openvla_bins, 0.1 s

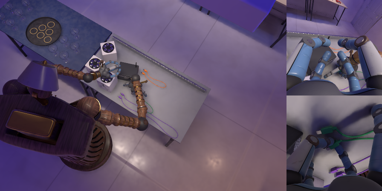R -82 -50 2241, -5 35 94, -44 83 -33, 9, tips 0 -14 177, 120 0 175, 1 14 177, -120 0 175. L -222 -250 1984, 81 -37 45, 43 -13 -89, 34, tips 0 27 179, 27 0 179, 0 -27 179, -27 0 179. Base. Camera 2877, 5 -35 -93

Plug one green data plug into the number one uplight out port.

128 131 127 129 122 111 0 128 128 128 128 128 128 128 128 128 128 128 128 128 128 128 128 128 128 45 128 128 128 128 128 128 128 128 128 128 128 128 128 128 128
